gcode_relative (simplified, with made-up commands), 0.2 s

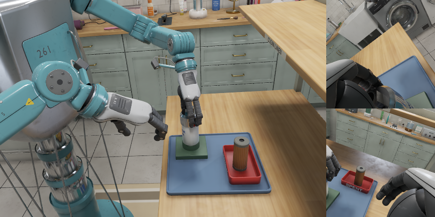R 422 -166 1034, -4 40 -91, 99 10 0, 55, tips 15 12 124, 21 82 125, 4 82 125. L 486 55 936, 0 0 -100, -48 88 0, 56, tips 19 -10 124, 21 -81 126, 3 -81 126. Base. Camera 621 -611 1378, -26 82 -51, 96 26 -9

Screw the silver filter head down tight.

T1 G91 G1 X0.0 Y0.0 Z0.0 A0.0 B0.0 C0.0 S55.8
T2 G91 G1 X0.0 Y0.0 Z0.0 A0.0 B0.0 C0.0 S68.6
T2 M100 (thumb) -2.3 0.7 0.0
T2 M100 (index) 0.0 -3.3 0.0
T2 M100 (middle) 0.5 -3.3 0.0
